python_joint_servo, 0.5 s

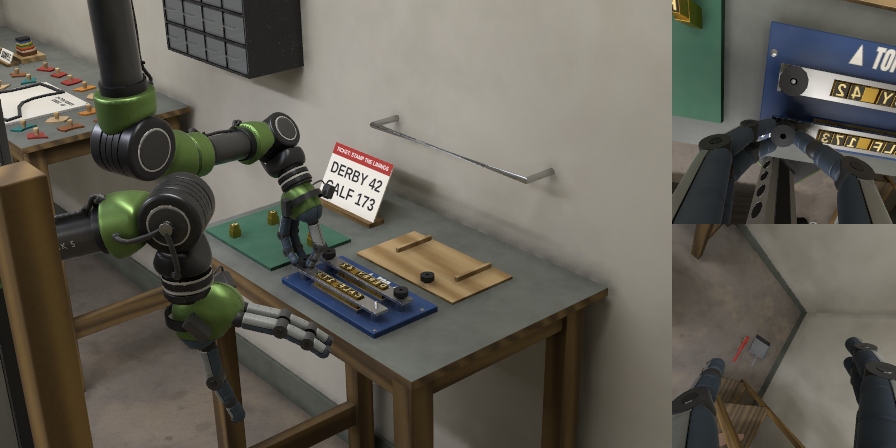R joints 2 -31 134 0 -102 0, 361 -231 229, 67 -2 -74, 74 -2 67, 126, tips 0 -75 146, 12 74 147, -12 74 147. L joints 58 -6 87 38 -90 75, 305 459 47, -1 2 -100, 73 -68 -2, 16, tips 0 18 144, 12 -17 146, -12 -14 145. Torso joints 825. Base. Camera 548 -1251 888, -10 91 -41, 100 9 -4
right.servo_j([0.038, -0.535, 2.347, 0.000, -1.773, -0.007])
right.gripper.move(0.126)
right.move_thumb(0.000, -0.075, 0.146)
right.move_index(0.012, 0.074, 0.147)
right.move_middle(-0.012, 0.074, 0.147)
left.servo_j([1.016, -0.101, 1.516, 0.665, -1.568, 1.317])
left.gripper.move(0.016)
left.move_thumb(0.000, 0.018, 0.144)
left.move_index(0.012, -0.017, 0.146)
left.move_middle(-0.012, -0.014, 0.145)
torso.move(0.825)
base.move(0.000, 0.000, 0.000)

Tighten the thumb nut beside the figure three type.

right.servo_j([0.039, -0.533, 2.346, 0.000, -1.774, -0.007])
left.servo_j([0.849, -0.029, 1.464, 0.130, -1.965, 0.203])
left.gripper.move(0.001)
left.move_thumb(0.000, 0.001, 0.137)
left.move_index(0.012, 0.000, 0.140)
left.move_middle(-0.012, -0.006, 0.142)
